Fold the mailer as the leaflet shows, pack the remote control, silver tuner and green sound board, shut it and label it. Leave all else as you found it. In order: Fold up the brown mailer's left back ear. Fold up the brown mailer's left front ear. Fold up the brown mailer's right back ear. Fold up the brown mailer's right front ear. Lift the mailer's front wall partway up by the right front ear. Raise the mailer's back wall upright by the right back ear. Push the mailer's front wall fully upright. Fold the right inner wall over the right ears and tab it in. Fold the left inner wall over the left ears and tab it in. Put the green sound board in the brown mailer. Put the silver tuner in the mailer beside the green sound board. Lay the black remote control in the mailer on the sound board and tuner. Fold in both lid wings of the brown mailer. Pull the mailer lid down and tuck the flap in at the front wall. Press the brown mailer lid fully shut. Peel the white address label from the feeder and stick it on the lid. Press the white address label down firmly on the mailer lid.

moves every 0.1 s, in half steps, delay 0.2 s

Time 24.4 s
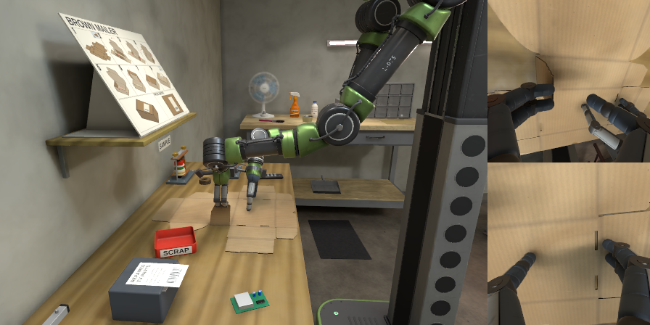C516 R506618526488599502510499599103t500440645i512558647m488564645e598544551 L483607498502597524509476597046t500533629i512470631m488470631e561532453

L503536525m500501499
L502532515i500500499m500502498
L501532510i500501499m500501499
L500530507
L501526506i500502499
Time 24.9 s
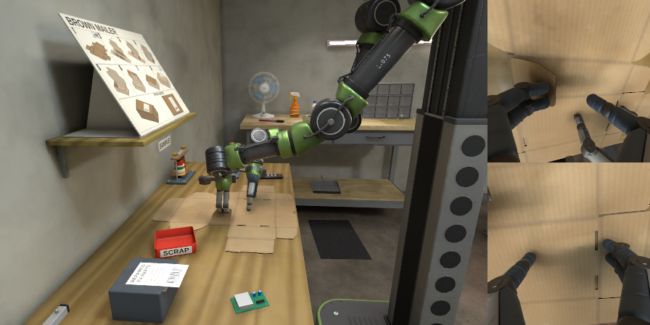C516 R506618526488599502510499599103t500440645i512558647m488564645e598544551 L484615504502597524509476597049t500533629i512466632m488468631e557529456

L501522503
L501514503
L500510500i500501500
L501490503
L500454504i500500502m500499502
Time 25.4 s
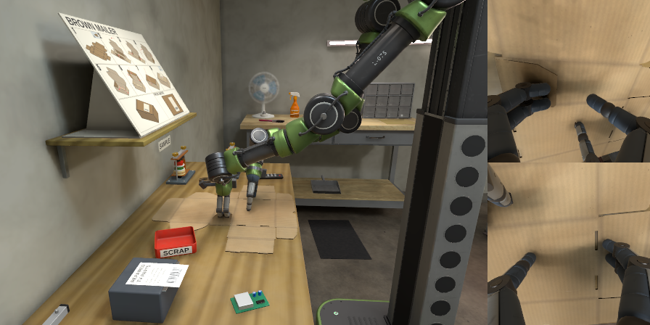C516 R506618526488599502510499599103t500440645i512558647m488564645e598544551 L484619505502597524509476597047t500533629i512468629m488469629e553526457

L501418506
L502394504
L501400477
L495424430
L490452382i500500499
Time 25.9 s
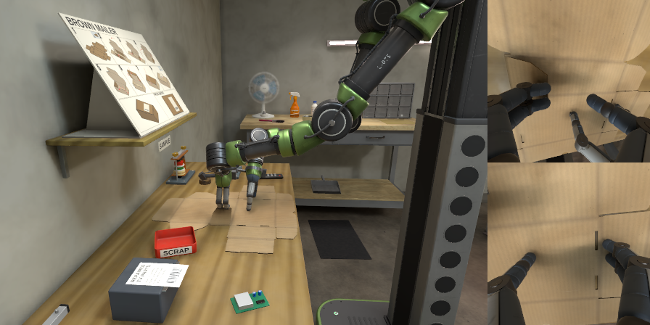C516 R506618526488599502510499599103t500440645i512558647m488564645e598544551 L484606506502597524509476597048t500533629i512468631m488468631e562532455

L488476352m500500499
L499494345
L521506352
L562516381
L604524422
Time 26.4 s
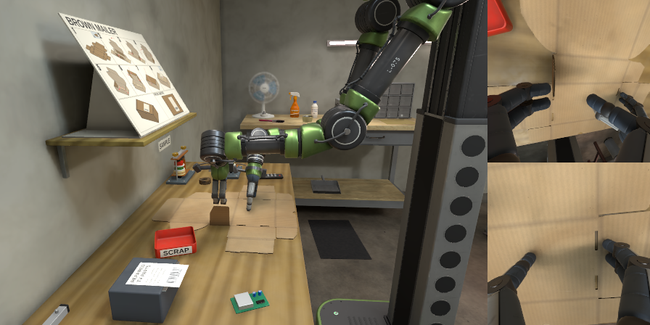C516 R506618526488599502510499599103t500440645i512558647m488564645e598544551 L483598481502597525509475596048t500533629i512468630m488468630e565535445

L637530460
L652534481
L657534489
L657536491
L643550492
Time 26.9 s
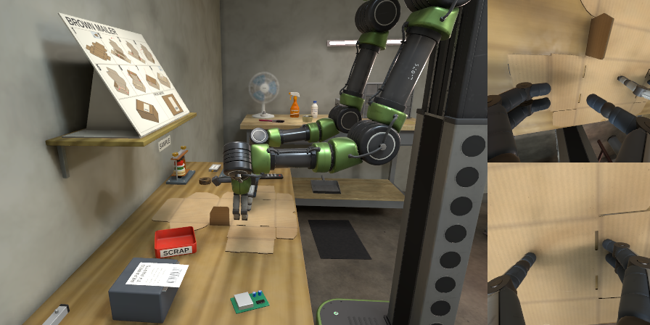C516 R506618526488599502510499600103t500440645i512558647m488564645e598544551 L505603467502597524509475597048t500533629i512468630m488468630e591545442

L619576493
L581580495
L544560497
L517528499
hold
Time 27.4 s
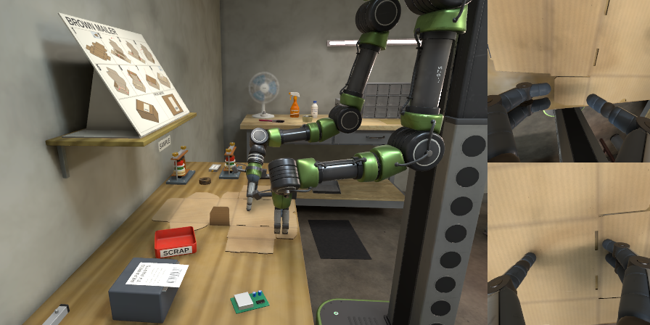C516 R506618526487599502510499599103t500440645i512558647m488564645e598544551 L531616466502597525509475597048t500533629i512468630m488468630e612547443

hold
hold
L497516505
L496530510
L496530510
hold
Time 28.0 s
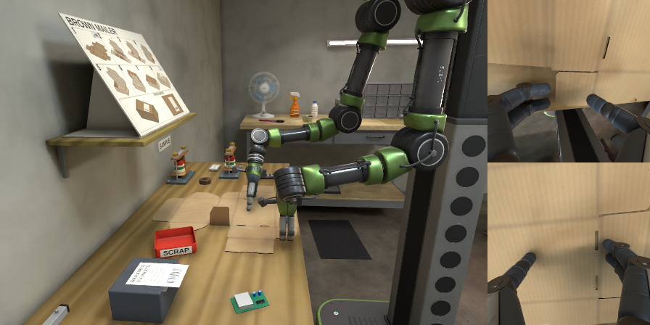C516 R506618526487599502510499600103t500440645i512558647m488564645e598544551 L532619466502597524509476597048t500533629i512468630m488468630e612547443

L498506506
L500504512m500500501
L501504517i500500501
L501504517
L501504513
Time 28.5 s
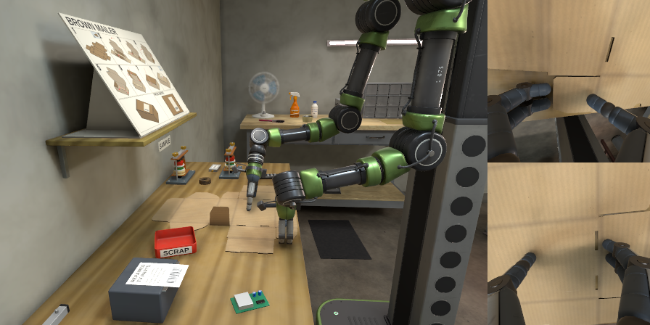C516 R506618526487599502510499600103t500440645i512558647m488564645e598544551 L532621467502597524509476597048t500533629i512468630m488468630e611547443

Li500500501m500501501
L501500506i500501501m500502501
L501494506i500502501
Lm500503501
Li500503500
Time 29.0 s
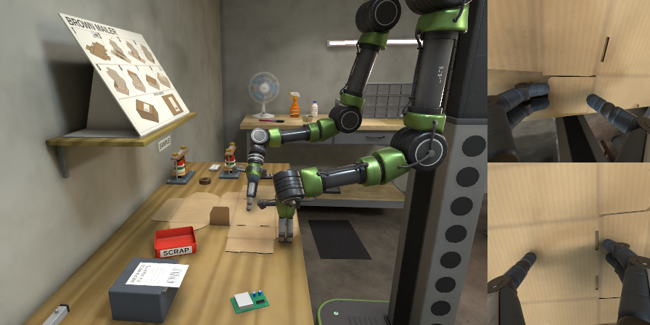C516 R506618526487599502510499600103t500441645i512558647m488564645e598544551 L532621469502597524509476597050t500533629i512466631m488466631e612547443

Li500504500m500504500
Lm500505499
Li500505499
Lm500506499
L500496504i500505498m500506498
L498490506i500506498
L499482509m500506498
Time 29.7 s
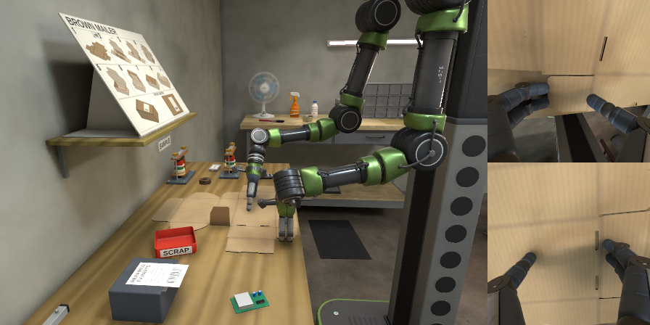C516 R506618526487599502510499600103t500441645i512558647m488564645e598544551 L532620469502597524509476597049t500533629i512466632m488466632e612547443

L498476511i500506498m500506498
L498470515
L500466519i500506498m500507498
L501464524i500506498
L502464530i500501500
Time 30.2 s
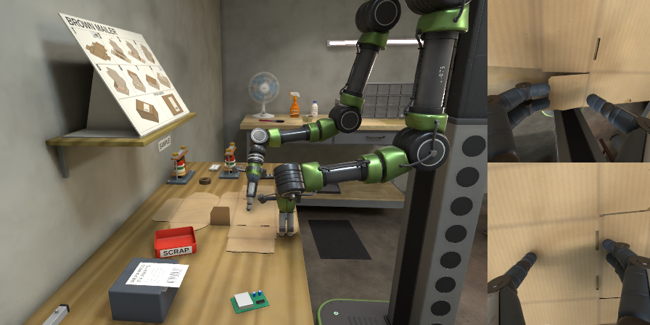C516 R506618526487599502509500600103t500441646i512558647m488565645e598544551 L532615470502597524509476597048t500533629i512470630m488467631e613547443

L502464534i500497501
L503466540m500509498
L502468542i500497501m500499500
L503472544m500496501
L503480547
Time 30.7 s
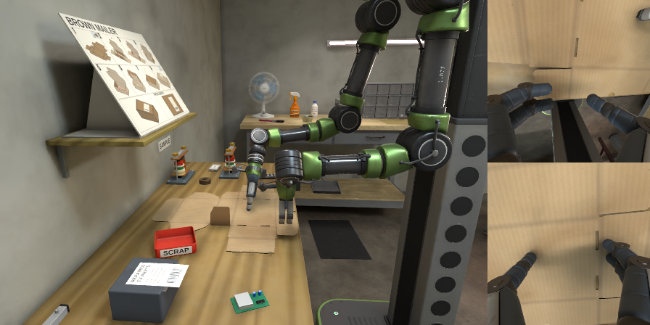C516 R506618526487599502509499600103t500441645i512558647m488564645e598544551 L533608477502597524509476597045t500533629i512469630m488473629e615547443

L504486550m500497501
L504494553
L503500552
L503506552
L503514547
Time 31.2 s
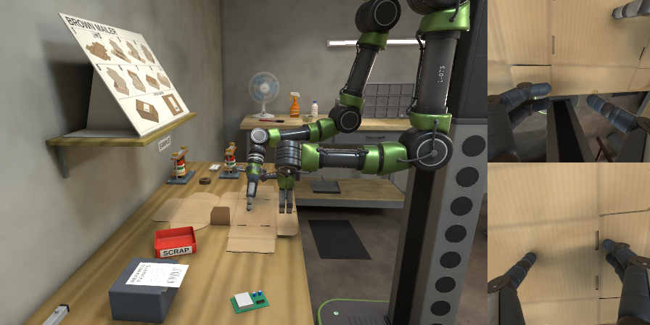C516 R506618526487599502509499600103t500441645i512558647m488564645e598544551 L534605487502597524509476597047t500533629i512469631m488469631e615547443

L503524547
L503534552
L502538549
L502538537
L501536524
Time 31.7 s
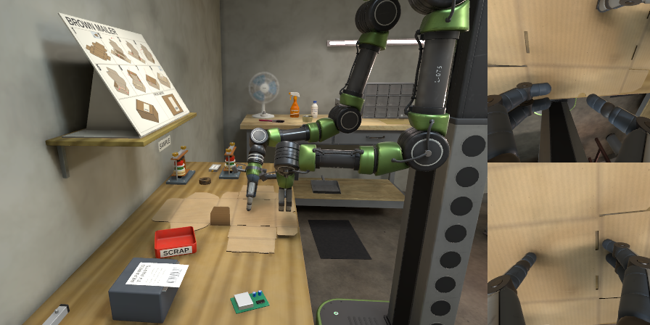C516 R506618526487599502509499600103t500441645i512558647m488564645e598544551 L535610497502597524509476597047t500533629i512469631m488469631e613547443

L502532515
L501530510
L500530507
L500526504
L498522503
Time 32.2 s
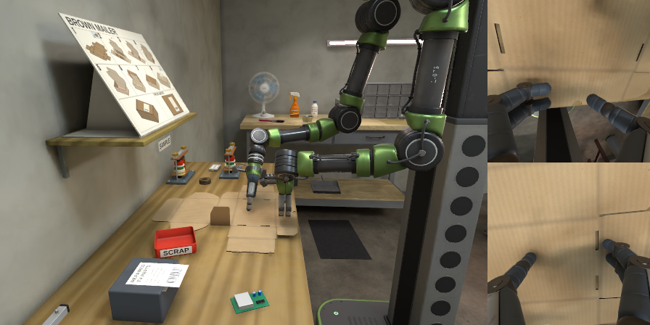C516 R506618526487599502509499600103t500441645i512558647m488564645e598544551 L535617501502597524509476597047t500533629i512469631m488468631e611547443

L499516502
hold
L500484500
L499448502
L499414502
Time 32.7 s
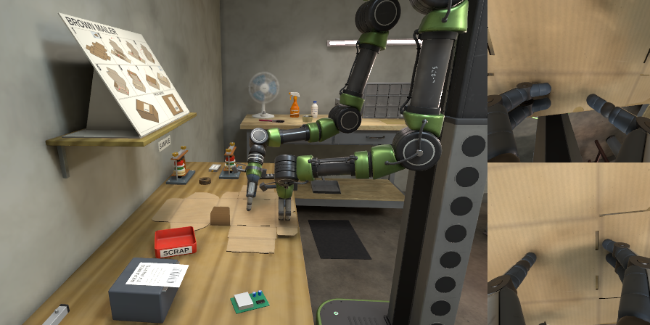C516 R506618526487599502509499600103t500441645i512558647m488564645e598544551 L535619501502597524509476597047t500533629i512469631m488468631e611547443

L500396504
L488392490496500507500
L466398464489498517500
L437420431483498527500
L412452404480496532500
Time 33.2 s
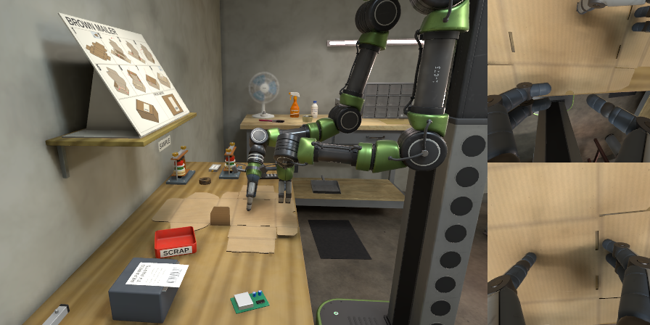C516 R506618526487599502509499600103t500441645i512558647m488564645e598544551 L533600500499597522510478597047t500533629i512469631m488468631e614547442

L396480384478496534500
L388496374479496536500
L405502392482498531500
L438502430487498520500
hold
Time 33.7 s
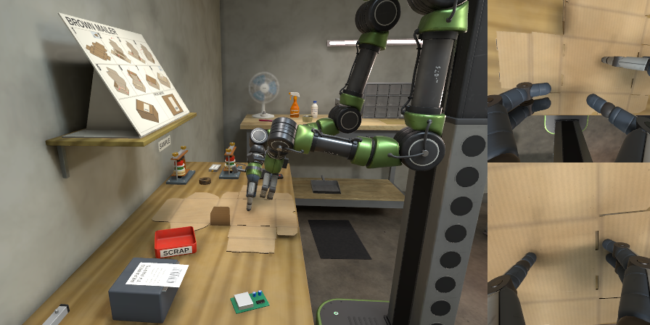C516 R506618526487599502509499600103t500441645i512558647m488564645e598544551 L513593478475596509511493599047t500533629i512468631m488468631e610547443

hold
hold
hold
L536530488508502488500
L576558475514502478500
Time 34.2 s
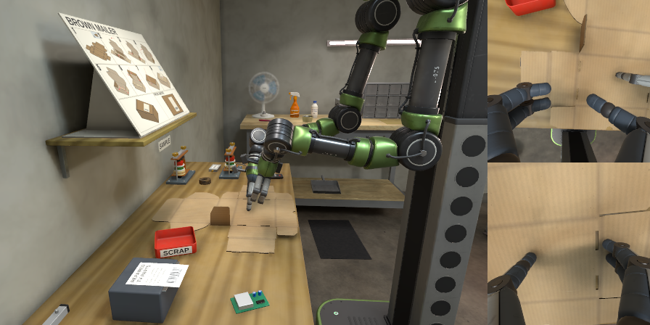C516 R506618526487599502509499600103t500441645i512558647m488564645e598544551 L510594474471596506510497599047t500533629i512468631m488468631e609547443

L606584464519502467500
L609596463521502464500
L587612472521502464500
L559620486520502465500
L530592498514502474500
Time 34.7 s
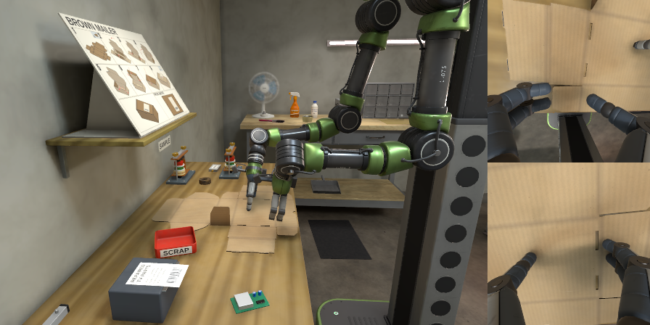C516 R506618526487599502509499600103t500441645i512558647m488564645e598544551 L528609468491598518510483598047t500533629i512468631m488468631e616547443

L512552508
L504520512
L502504515
L501492513
L500482514
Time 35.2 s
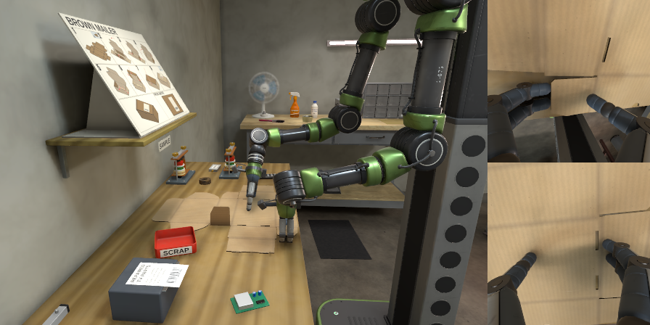C516 R506618526487599502509499600103t500441645i512558647m488564645e598544551 L532621469502597524508476597048t500533629i512468631m488468631e612547443

L499472516
L500466522m500503500
L501464524i500503499
L502464527m500503499
L503466533
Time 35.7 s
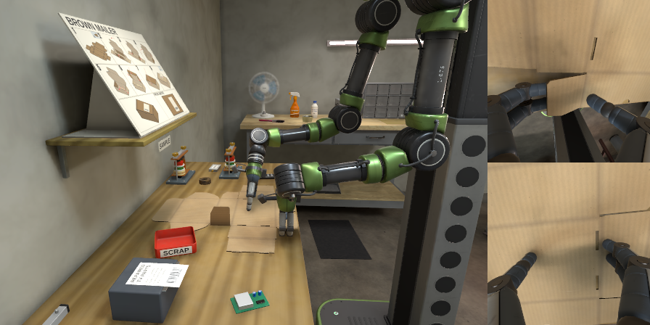C516 R506618526487599502509499600103t500441646i512558647m488565645e598544551 L533616472502597524508476597048t500533629i512467631m488468631e614547443

L501468539
L502472542i500502500
L503474544m500501500
L503478547
L502482549
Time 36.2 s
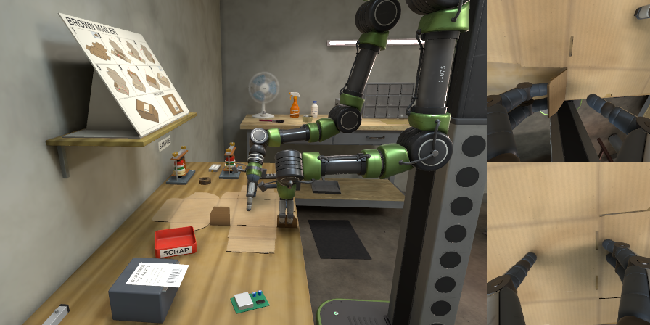C516 R506618526487599502509499600103t500441645i512558647m488565645e598544551 L533609479502597524508476597047t500533629i512469630m488469630e615547443

L502490549
L501494550i500501500
L503502552i500500499
L503510554i500499500m500499500
L504520557
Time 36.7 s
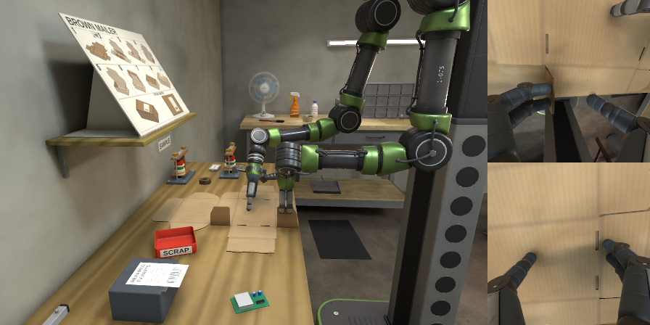C516 R506618526487599502509499600103t500441645i512558647m488565645e598544551 L534607489502597524508476597047t500533629i512469630m488469630e615547443

L504528557
L503534547
L501534532
L502534520
L500532512
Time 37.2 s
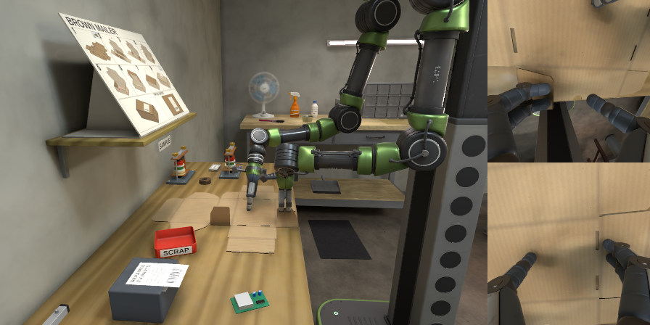C516 R506618526487599502509499600103t500441645i512558647m488564645e598544551 L535612500502597524508476597048t500533629i512468630m488468630e612547443

L500530507
L498528506
L500524504
L499520502
hold
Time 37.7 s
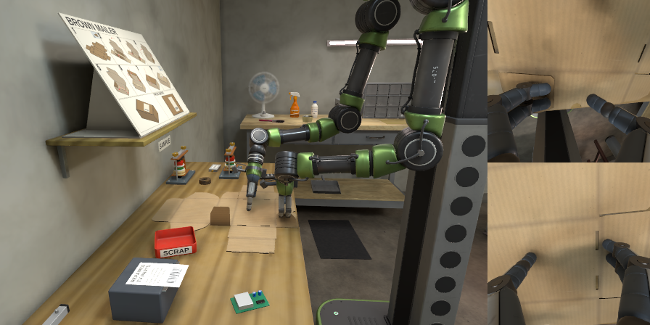C516 R506618526487599502509499600103t500441645i512558647m488564645e598544551 L535618502502597524508476597048t500533629i512468630m488468630e611547443

L500504500i500500501m500500501
L499472502i500499502
L500436504m500499502
L498404506
L496392500499500502500
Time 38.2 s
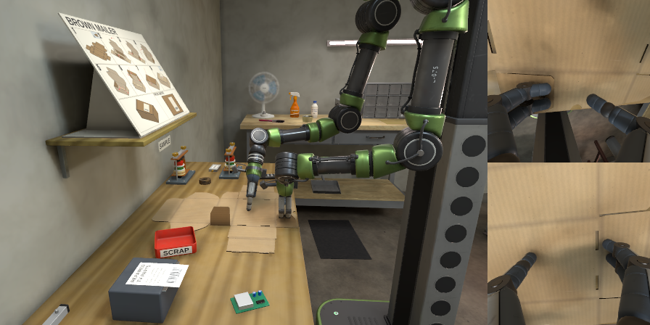C516 R506618526487599502509499600103t500441645i512558647m488564645e598544551 L535615502502597524508476597048t500533629i512468631m488468631e612547443

L477396476492500512500
L454408449486498522500
L426436415482496531500i500500499m500500499
L405466392480496535500
L392490376477496535500
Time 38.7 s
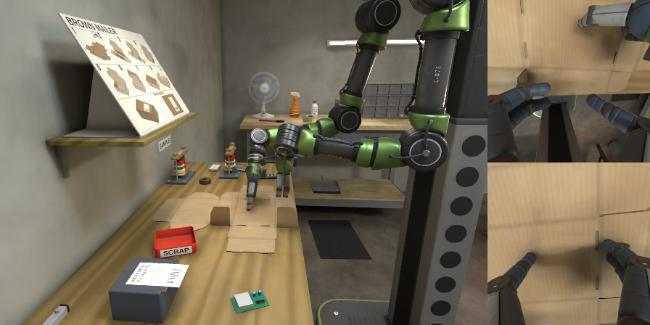C516 R506618526487599502509499600103t500441645i512558647m488564645e598544551 L529595496492598519510482598048t500533629i512468631m488468631e614547442

L392498379478496534500
L422502410484498525500
L456502450
hold
hold
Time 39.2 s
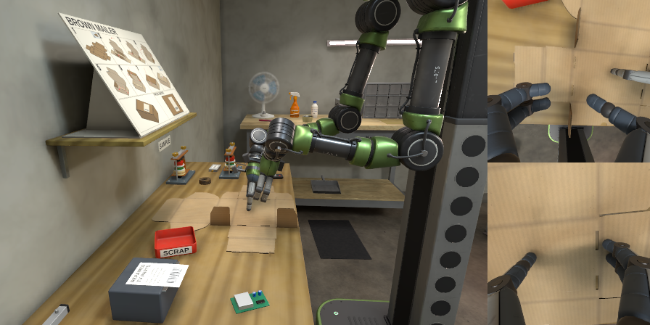C516 R506618526487599502509499600103t500441645i512558647m488564645e598544551 L511594475472596507510496599048t500533629i512468630m488468630e610547443

hold
hold
Lt500503502i500497502m500497502
Lt500520509i500481509m500481509
L498500499t500544509i500455509m500455509
Lt500558499i500439498m500439498
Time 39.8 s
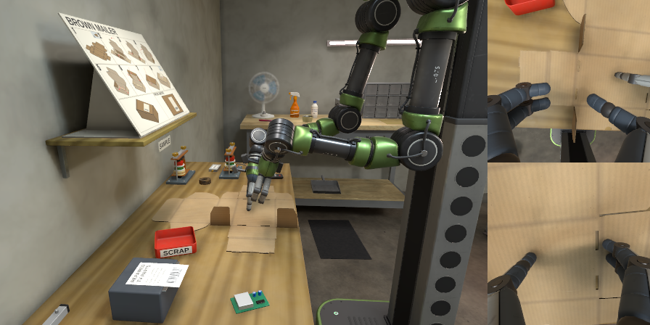C516 R506618526487599502509499600103t500441645i512558647m488564645e598544551 L510594474471595506510497599057t500538633i512463634m488463634e610547443

Lt500548490i500448489m500448489
Lt500528489
Lt500514492
hold
hold
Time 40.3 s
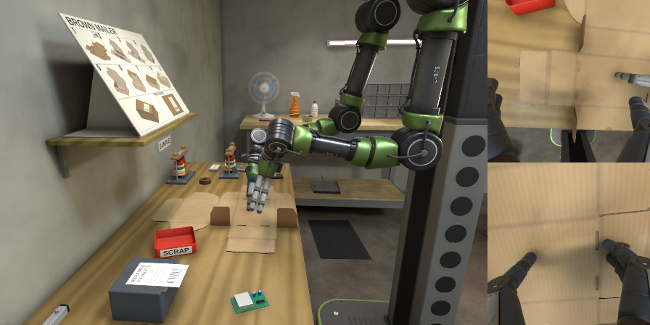C516 R506618526487599502509499600103t500441645i512558647m488564645e598544551 L510594474471595506510497599126t500600629i512398629m488399629e610547443

R509514501
R510498504t500504501i500497500m500492502
R509482515t500515501i500489501m500484503
R508468529t500529499i500479500m500475502
R507456540t500536496i500473499m500471500
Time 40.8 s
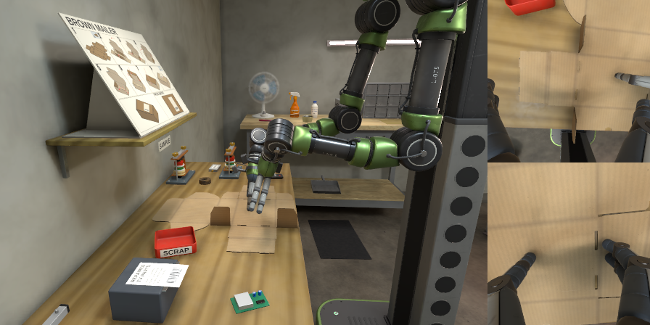C516 R506618526488599502509499600096t500444646i512555647m488559647e599545551 L510594474471596506510496599126t500603627i512398629m488398629e610547443

R505454548500500500500t500533492i500473496m500472496
R478466560492500497500t500492497i500501495m500502498
R470480550490500496500t500490487i500501485m500502488
R472492532t500490494i500506496m500504495
R490500512497500498500t500508496i500495500m500493497
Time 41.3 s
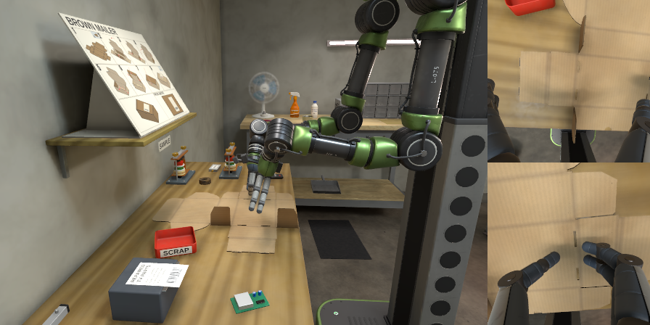C516 R505610536489599500509501600048t500468640i512532641m488535644e598544553 L510594474471595506510496599126t500603627i512398629m488398629e610547443

Rt500499496i500500495m500501495
Rt500498494i500501493m500501493
R503498499 L503498499
R503498499t500498500i500503500m500501499
R513498487503500502500t500499499i500501499m500500499 L503498499
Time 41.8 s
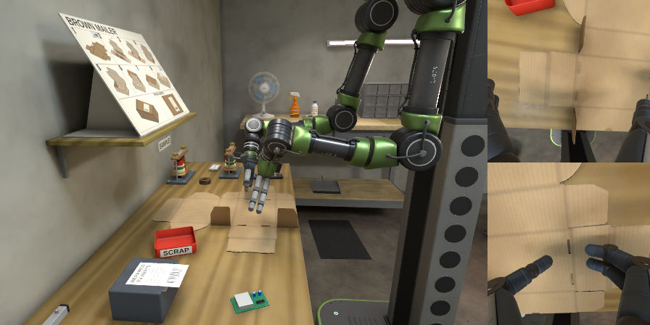C516 R503610538490599498509503600048t500468630i512532633m488533634e596544554 L510594474471595506510497599126t500603627i512398629m488398629e610547443

R530500472510500504500i500499498m500498497 L506498499
R512498489503500502500t500500499 L507498497
R472496529490500496500
R430494572477498492500 L510512525498498492500
R408498593470498488500 L512532562494498480500
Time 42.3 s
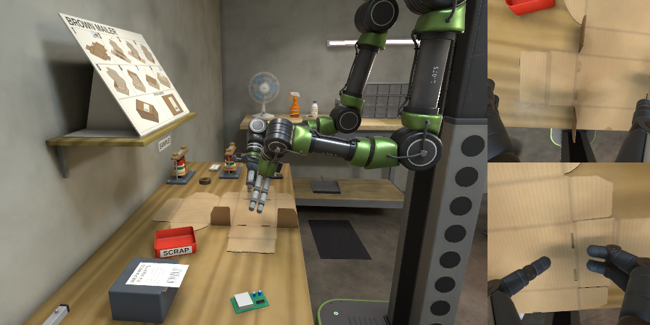C516 R504610536489599500509501600048t500467630i512532631m488531631e598544554 L510593474471595506510496599126t500603627i512398629m488398629e610547443

R416516587471498489500 L513556580489498472500
R436538566473498490500 L512574567489500469500
R461552546477498492500 L513586544491500473500
R481540526 L509602523496500481500
R495520511492500497500 L508612510498500489500
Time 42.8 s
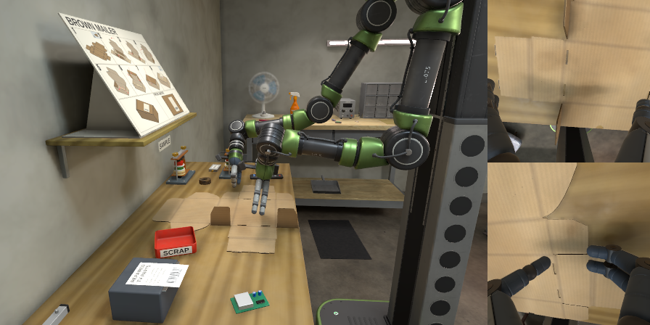C516 R489615551497598480508521597048t500467630i512532631m488531631e572533563 L513605485488599500509501600126t500603627i512398629m488398629e602547446

R502506501 L506598502
L504572498
L501550498
L500538500
L500526500
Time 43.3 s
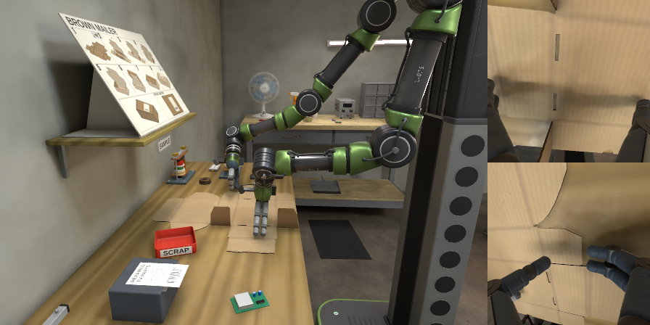C516 R488617553498597476509524597048t500467630i512532631m488531631e567529566 L514623487493600499509502600126t500604627i512398629m488398629e597546447

hold
Lt500497502
Lt500496503
Li500501501m500502502
Lt500496503
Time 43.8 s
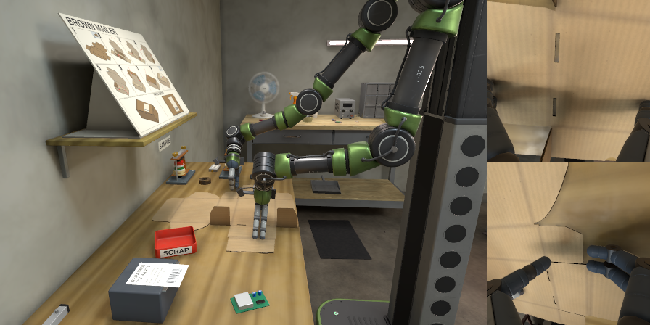C516 R488617553498597476509524597048t500467630i512532631m488531631e566529566 L513624487492600500509501600126t500605625i512397628m488396627e596546447

Lm500504503
Li500503502
R499500497 Lt500497502m500505504
R498500496 L506520494i500503502m500505504
hold
Lm500505504
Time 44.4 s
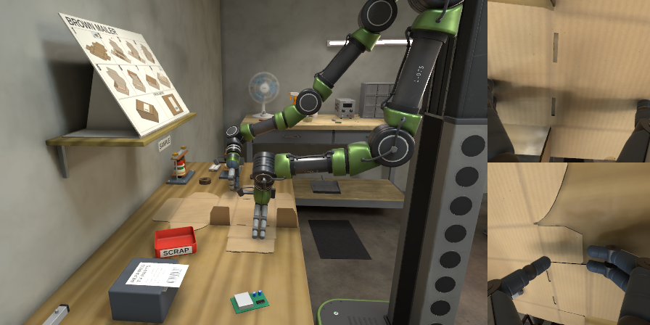C516 R488617553498597476509524597048t500467630i512532631m488531631e566529566 L513624487492600500509500600126t500603626i512397628m488396627e596546447

Lt500496502m500506504
hold
Lm500506504
R499506497 Lt500497502i500502501m500506504
R500522496
R499528494
R499522497 Lt500497502m500506504
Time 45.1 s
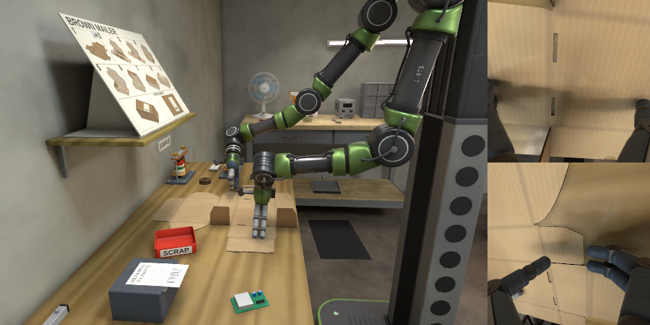C516 R488619552498597476509524597048t500467630i512532631m488531631e565528566 L513623487492600500509501600126t500603627i512398629m488397628e596546447

R499510494 Lm500506504
R498502492 Li500501500
R500502486 Li500501500
R499502483 Li500499500
R501502484 Lm500506504
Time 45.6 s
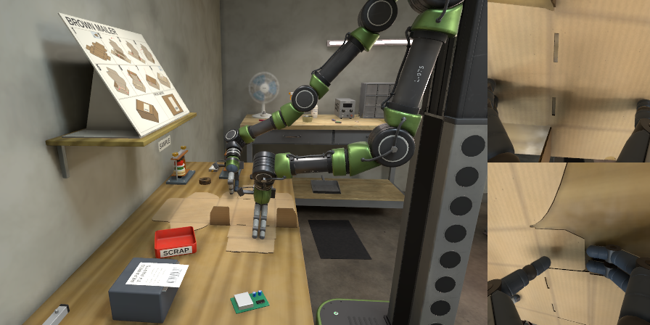C516 R488621551498597476509524597047t500467630i512532630m488531630e562526566 L513623487492600500509501600126t500603626i512399629m488397628e596546447

R500500488
R501498491
R502492494 Li500501500
R503490495i500498500
Ri500497500
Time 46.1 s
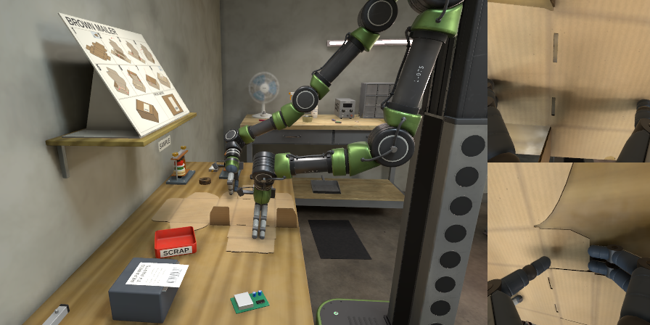C516 R487621550498597477509524597050t500467630i512534631m488534631e563526565 L513623487492600500509501600126t500603626i512397628m488397628e596546447

Rm500497500 Lm500507505
Ri500496500m500496500 Li500501500
hold
Ri500495499m500496499
Rm500496499 Li500500499
R500494493m500495499 Li500499499
R501486491
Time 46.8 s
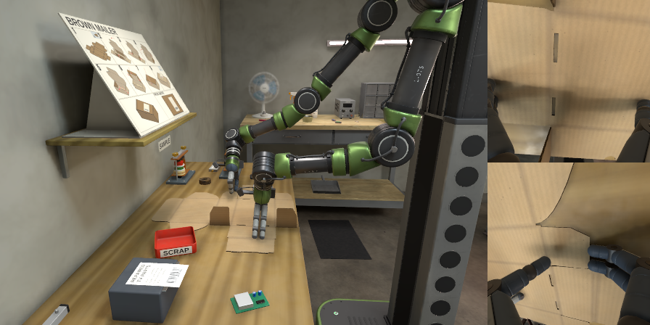C516 R488620550498597476509524597049t500467630i512533631m488533631e564528565 L513623487492600500509501600126t500603626i512399629m488397628e596546447

R500478488i500495498m500495499
R500474486 Li500499499m500508505
R500470481m500495498
R501466477i500495498
R501464472i500494498m500494498
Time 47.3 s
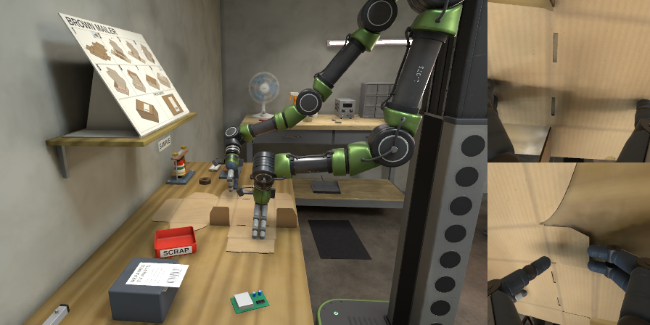C516 R487616549498597477509524597049t500467630i512533631m488533631e567530564 L513623487492600500508501600126t500603627i512398629m488397628e596546447

R502464468
R501466461
R502470456m500495500
R500474452 Li500499499m500508506
R499480450i500498501
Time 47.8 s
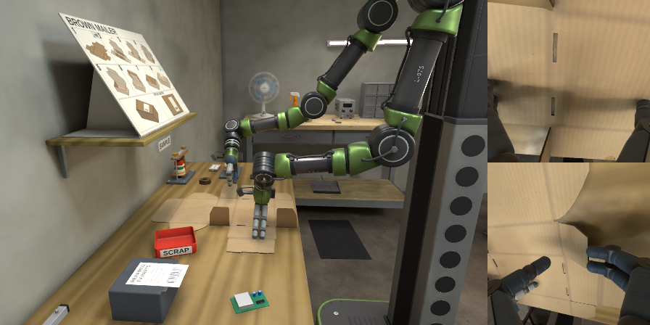C516 R487608544498597477509523597046t500467630i512530629m488530629e571533561 L513623487492600500508501600126t500603627i512398629m488397628e596546447

R499488445m500499502
R499494445i500501502m500501502 Lm500509506
R499500442i500502502m500502503
R499506445i500504503m500503503
R500516448i500505502m500504503 Lm500509506
